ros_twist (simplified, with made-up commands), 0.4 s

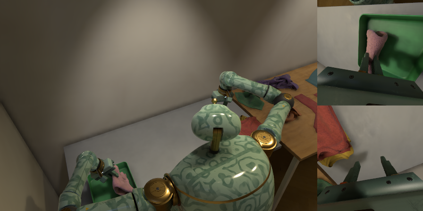R 481 -332 211, 5 17 -98, 15 97 17, 60. L 421 335 110, -2 -47 -88, 16 87 -46, 10. Base. Camera -336 409 1152, 70 -32 -64, -45 -89 -6

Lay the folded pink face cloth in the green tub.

right_twist: {linear: {x: 0.000, y: 0.000, z: 0.000}, angular: {x: 0.00, y: 0.00, z: 0.00}}
right_gripper: {position: 0.060}
left_twist: {linear: {x: 0.001, y: 0.010, z: -0.005}, angular: {x: 0.00, y: 0.00, z: 0.00}}
left_gripper: {position: 0.005}
cmd_vel: {linear: {x: 0.000, y: 0.000}, angular: {z: 0.000}}
